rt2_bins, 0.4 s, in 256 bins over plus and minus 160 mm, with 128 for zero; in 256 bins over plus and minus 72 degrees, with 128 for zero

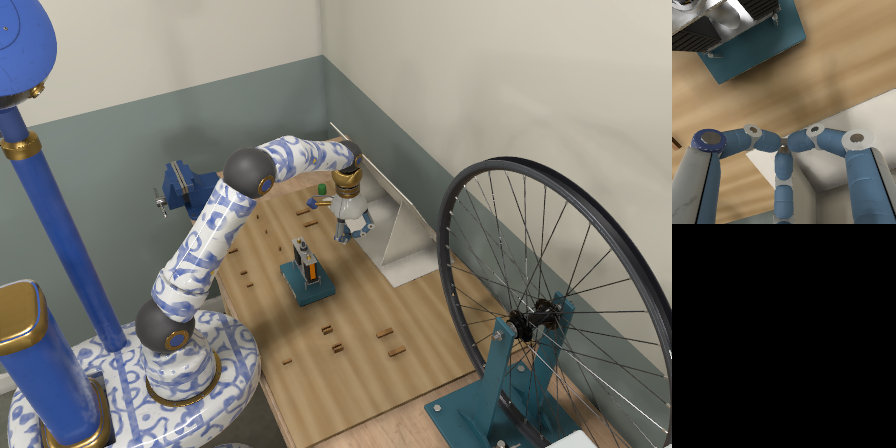R 552 193 121, 0 -1 -100, 83 56 0, 9, tips 0 -12 132, 11 6 132, -11 6 132. Base. Camera 87 -810 1140, 29 69 -66, 90 -43 -4

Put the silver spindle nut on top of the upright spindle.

0 90 131 148 129 128 189 255 128 128 128 128 128 128 128 128 128 128 128 128
